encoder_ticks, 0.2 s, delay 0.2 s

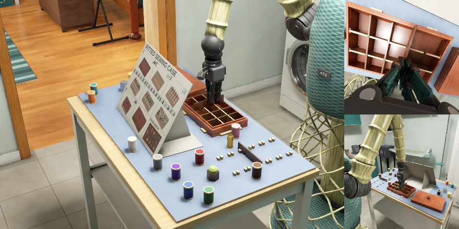R joints 154 10 -3 135 -22 -22 22, 506 -279 83, -5 0 -100, -14 -99 0, 3. Torso joints 606. Base. Camera 1631 1027 1032, -49 -70 -51, -81 59 -3
3797,2163,2012,3587,1802,1800,2293,3,606,0,0,2048

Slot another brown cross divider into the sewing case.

3783,2148,2004,3605,1797,1862,2300,0,605,0,0,2048
